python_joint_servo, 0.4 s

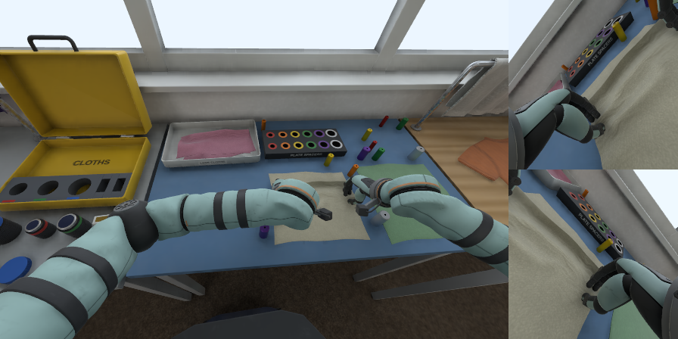R joints 7 70 -6 132 61 -83 75, 438 -341 12, 0 0 -100, 100 -8 0, 13, tips 13 29 102, 18 52 103, 3 57 104. L joints 76 6 -68 95 65 -125 129, 449 -135 12, 0 0 -100, -100 8 0, 11, tips 14 -30 103, 17 -52 104, 3 -56 104. Torso joints 150. Base. Head -8 38. Camera 207 -14 492, 60 -11 -79, -14 -99 3
right.servo_j([0.126, 1.218, -0.097, 2.308, 1.064, -1.441, 1.317])
right.gripper.move(0.013)
right.move_thumb(0.013, 0.029, 0.102)
right.move_index(0.018, 0.052, 0.103)
right.move_middle(0.003, 0.057, 0.104)
left.servo_j([1.324, 0.098, -1.181, 1.652, 1.133, -2.174, 2.256])
left.gripper.move(0.011)
left.move_thumb(0.014, -0.030, 0.103)
left.move_index(0.017, -0.052, 0.104)
left.move_middle(0.003, -0.056, 0.104)
torso.move(0.150)
base.move(0.000, 0.000, 0.000)
head.move(-0.141, 0.663)

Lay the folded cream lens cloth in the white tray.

right.servo_j([0.114, 1.222, -0.091, 2.318, 1.065, -1.442, 1.323])
right.gripper.move(0.000)
right.move_thumb(0.016, 0.057, 0.090)
right.move_index(0.017, 0.033, 0.096)
right.move_middle(0.004, 0.042, 0.101)
left.servo_j([1.318, 0.095, -1.183, 1.664, 1.138, -2.194, 2.274])
left.gripper.move(0.000)
left.move_thumb(0.017, -0.057, 0.089)
left.move_index(0.017, -0.033, 0.096)
left.move_middle(0.003, -0.043, 0.100)
head.move(-0.143, 0.664)
